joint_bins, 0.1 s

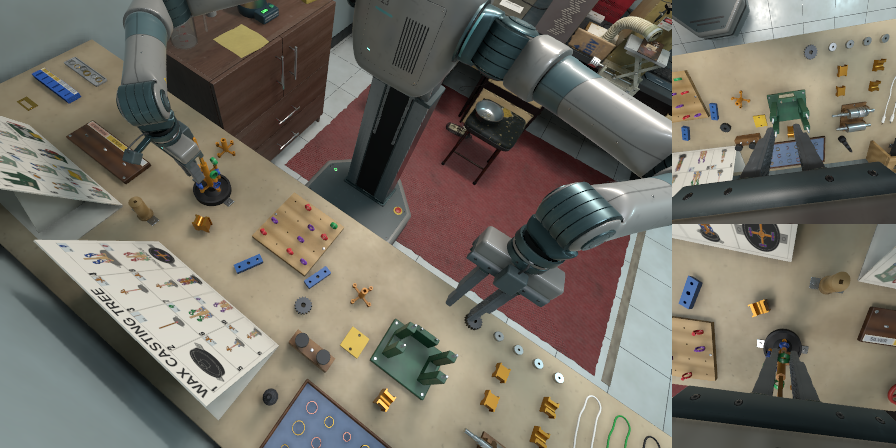R joints 82 36 -82 86 -92 97 50, 657 -230 968, -14 -1 -99, 0 -100 1, 21. L joints 108 70 -96 108 -91 86 -142, 605 454 1120, 26 0 -96, 0 100 0, 35. Torso joints 757. Base. Camera 906 287 1696, -44 -18 -88, -58 81 12

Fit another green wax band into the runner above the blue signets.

128 128 128 128 128 128 128 0 128 128 128 128 128 128 128 70 128 128 128 128
